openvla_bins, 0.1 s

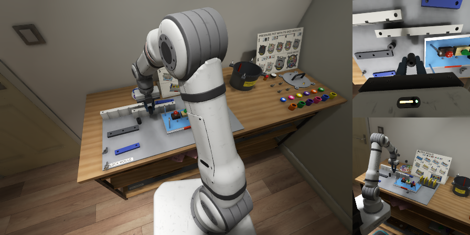R -136 -48 746, 0 64 77, 95 -24 20, 23. Base. Camera 678, 0 -63 -77

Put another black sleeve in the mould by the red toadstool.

146 128 126 128 128 128 39 128 128 128
